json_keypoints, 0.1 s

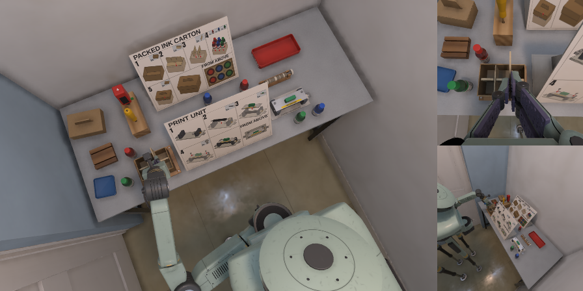R 608 284 175, 52 -1 -86, -1 -100 1, 2. Base. Camera 335 146 1295, 20 -10 -97, -43 -90 0
{"arm": {"points": [545.5, 285.2, 277.4, 607.7, 294.7, 174.6, 607.4, 272.6, 174.7]}, "base": [0.0, 0.0, 0.000]}

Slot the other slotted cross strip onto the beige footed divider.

{"arm": {"points": [536.4, 286.2, 256.5, 604.6, 294.0, 157.6, 604.2, 274.0, 157.7]}, "base": [0.0, 0.1, 0.000]}
